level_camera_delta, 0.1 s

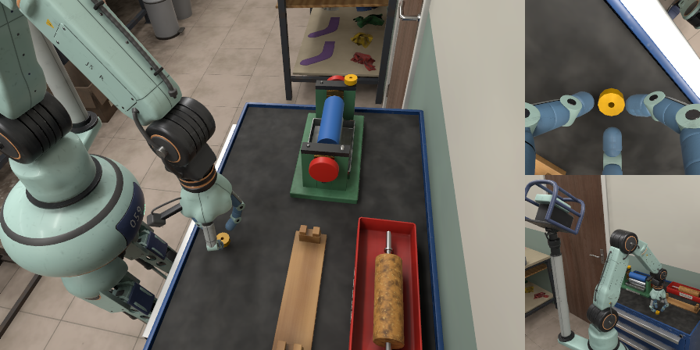R -152 572 387, 0 100 0, -5 0 100, 32, tips 0 -27 145, 19 11 145, -19 11 145. Base. Camera 1572, -9 74 67, 99 12 0

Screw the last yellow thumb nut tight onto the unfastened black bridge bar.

R500500500500500500508t500499501i505503502m495503502 B500500500
